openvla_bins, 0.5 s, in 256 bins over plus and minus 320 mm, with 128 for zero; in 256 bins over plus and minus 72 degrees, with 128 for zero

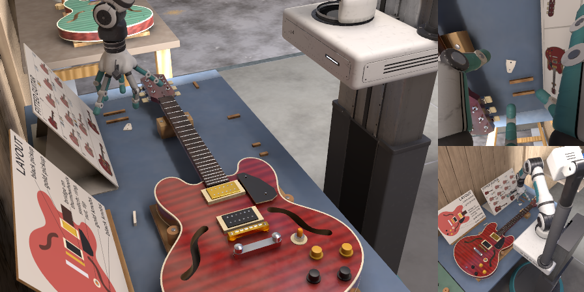R -280 -142 1448, 3 83 56, -71 -38 59, 92, tips 0 -60 147, 112 -36 130, 31 42 147, -30 41 147, -112 -36 130. Base. Camera 802, -3 -83 -56

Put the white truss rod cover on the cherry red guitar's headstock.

128 136 133 127 86 99 88 128 134 126 128 128 128 124 123 122 132 123 122 128 128 128 128 128 128
